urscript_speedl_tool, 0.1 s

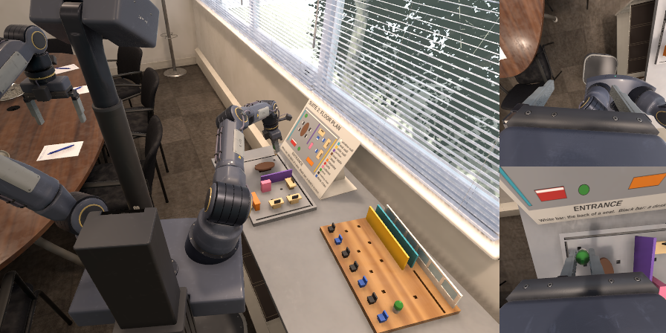R 110 858 1235, 20 98 6, 31 -1 -95, 22. L -559 444 805, 0 100 0, 100 0 8, 110. Base. Camera 958, -1 62 79, 100 2 0

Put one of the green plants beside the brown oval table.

speedl(in_tool([-0.026, -0.013, 0.076, 0.00, 0.00, 0.00]), a=5) # right
rq_move(254) # right
speedl(in_tool([0.000, 0.000, 0.000, 0.00, 0.00, 0.00]), a=5) # left
rq_move(0) # left
set_base([0.000, 0.000, 0.00])
